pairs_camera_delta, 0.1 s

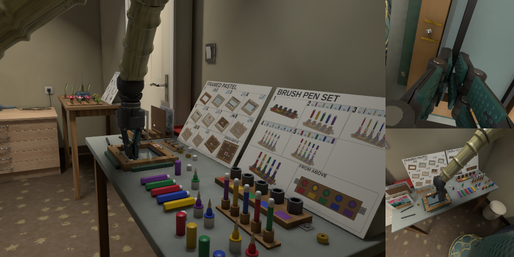R -207 80 993, -3 97 23, 88 -8 46, 7. Camera 1124, 2 -98 -21

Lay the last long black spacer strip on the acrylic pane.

position x=-1 y=+7 z=+3 rotation rx=-1.3 ry=+0.1 rz=-0.5 grip=-7
